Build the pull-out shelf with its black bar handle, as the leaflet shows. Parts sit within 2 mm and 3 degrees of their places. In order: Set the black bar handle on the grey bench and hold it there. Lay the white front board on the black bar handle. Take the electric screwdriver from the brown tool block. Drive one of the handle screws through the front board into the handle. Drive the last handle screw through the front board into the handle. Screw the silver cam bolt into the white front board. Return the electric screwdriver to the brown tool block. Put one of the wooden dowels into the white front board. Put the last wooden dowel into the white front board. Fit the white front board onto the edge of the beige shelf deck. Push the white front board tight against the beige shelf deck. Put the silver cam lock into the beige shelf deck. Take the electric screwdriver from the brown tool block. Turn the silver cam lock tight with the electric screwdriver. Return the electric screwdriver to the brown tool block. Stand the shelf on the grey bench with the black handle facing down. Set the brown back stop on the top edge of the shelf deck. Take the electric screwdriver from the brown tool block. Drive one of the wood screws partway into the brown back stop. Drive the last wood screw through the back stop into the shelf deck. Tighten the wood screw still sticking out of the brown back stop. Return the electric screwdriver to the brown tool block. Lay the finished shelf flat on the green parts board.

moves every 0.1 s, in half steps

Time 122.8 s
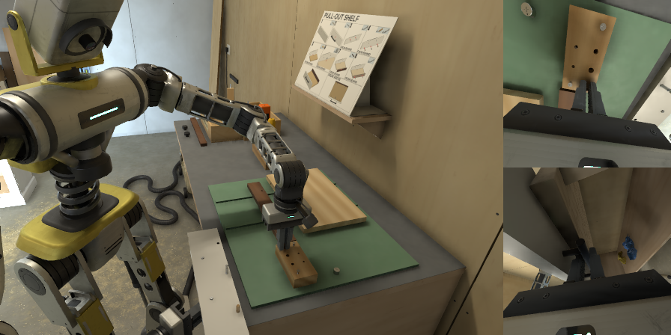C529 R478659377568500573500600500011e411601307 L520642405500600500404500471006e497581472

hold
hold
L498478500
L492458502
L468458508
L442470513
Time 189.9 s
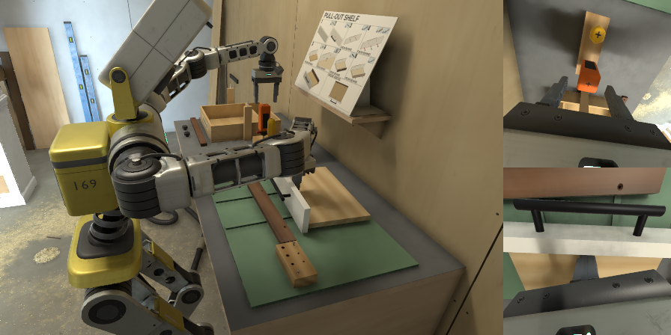C529 R536640471500600500452500588000e516574403 L513593562500600500404500472069e447552538

R498404486500498500500
R495424450500496500500
R493456412500494500536
R493474392500492500500e525474388
R491480388500490502500e515476384
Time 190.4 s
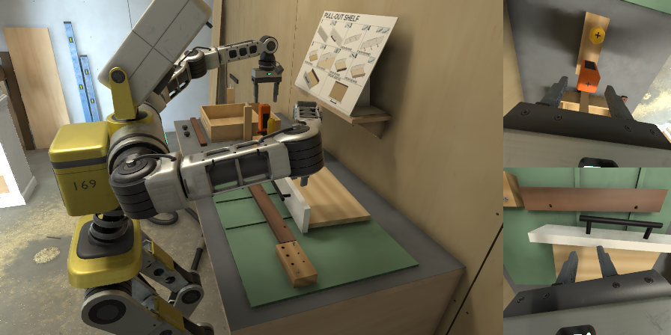C529 R535622452501600500447500585036e520563384 L513593562500600500404500473069e447552538

R491482386500490502500e505480386
R491484386498492500500
R491484390498492500500
R491484400500492502500
R493488420500492502500
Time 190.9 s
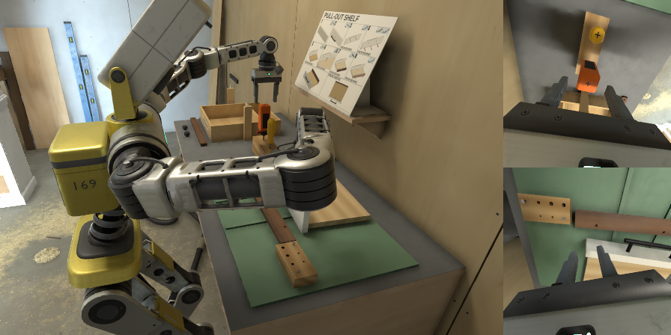C529 R532617423500600501441499581036e518560354 L513593562500600500404500473069e447552538

R495494446
R498498472
hold
hold
hold
L498526502500500500495
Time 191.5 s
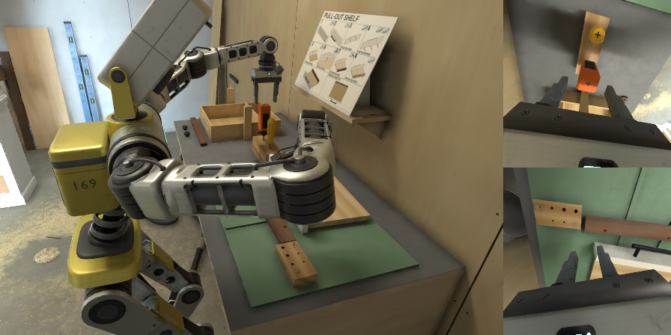C529 R532616418500600501440500580036e516560347 L513593562500600500404500473069e447552538

L496554504
L494570506498502500500
L496572506
L498564504
L498550502e494512506
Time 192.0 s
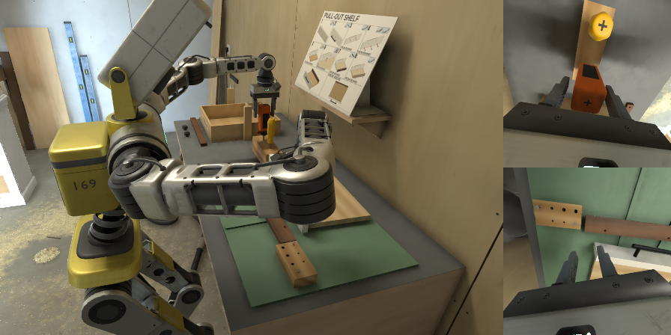C529 R532616418500600500440500580036e516560347 L512610564500600499404500473064e443560542

L500526498e498502502
L500506500
hold
hold
L500500500500500500460
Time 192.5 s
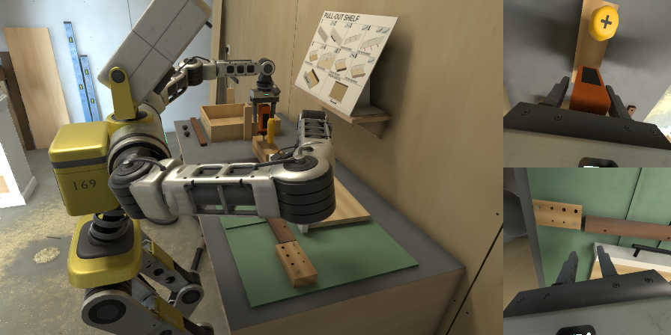C529 R532616418500600500440500580036e516560347 L512613564500600500404500473064e443560542

L500500500500500500460
L500500500500500500460
L498500500500500500490
L498500498500500502490
L498500498500500502490
